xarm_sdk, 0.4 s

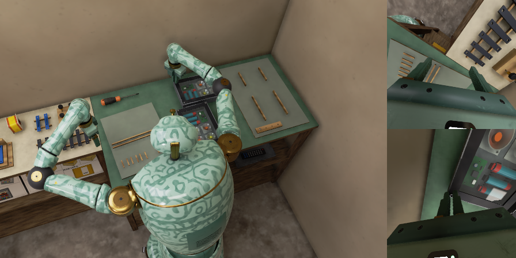R 690 -279 855, 1 -1 -100, -93 -37 0, 8. L 524 241 916, 0 0 -100, 98 21 0, 90. Base. Camera -296 251 2138, 44 -30 -85, -50 -86 5
right.set_servo_cartesian([689.5, -279.1, 855.5, -179.8, -0.6, -68.3])
right.set_gripper_position(61)
left.set_servo_cartesian([523.7, 241.3, 915.9, -179.8, -0.2, 102.1])
left.set_gripper_position(697)
base.move(0.0, 0.0, 0.0)

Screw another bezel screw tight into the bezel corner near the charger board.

right.set_servo_cartesian([690.1, -279.2, 853.7, -179.2, 0.0, -120.5])
right.set_gripper_position(2)
left.set_servo_cartesian([523.9, 241.5, 915.9, -179.8, -0.2, 102.1])
base.move(0.0, 0.1, 0.0)
